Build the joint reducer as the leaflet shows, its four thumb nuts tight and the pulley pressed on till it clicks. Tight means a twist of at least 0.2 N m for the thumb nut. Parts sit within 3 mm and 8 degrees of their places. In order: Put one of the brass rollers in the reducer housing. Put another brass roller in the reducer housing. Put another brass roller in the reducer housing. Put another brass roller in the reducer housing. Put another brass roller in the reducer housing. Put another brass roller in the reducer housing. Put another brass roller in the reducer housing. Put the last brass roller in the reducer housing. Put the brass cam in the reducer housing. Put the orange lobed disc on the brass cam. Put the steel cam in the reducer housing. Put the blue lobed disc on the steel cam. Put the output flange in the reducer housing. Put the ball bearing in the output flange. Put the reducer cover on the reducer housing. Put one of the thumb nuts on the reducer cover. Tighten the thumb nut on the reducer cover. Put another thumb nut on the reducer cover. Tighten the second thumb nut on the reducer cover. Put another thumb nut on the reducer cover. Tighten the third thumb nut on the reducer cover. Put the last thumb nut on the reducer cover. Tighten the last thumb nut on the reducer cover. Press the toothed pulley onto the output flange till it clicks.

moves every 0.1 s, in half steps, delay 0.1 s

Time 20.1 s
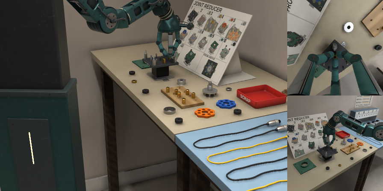C522 R523629684500600501417501444009t500488652i510506653m488507653e463579626

R498514499
hold
R500502500
hold
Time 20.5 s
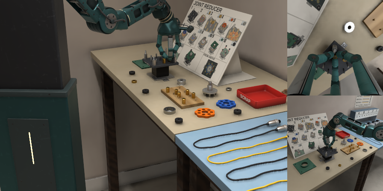C522 R523631684500600501417501444009t500488652i510506653m488507653e463579626

hold
R500500500i497498499m503498499
R500498500t500501500i499499500m501499500
Rt500499500i501500500m499500500
R500496500t500498500
R500490500i502501499m498501499
R500482500t500497500i502501500m498501500
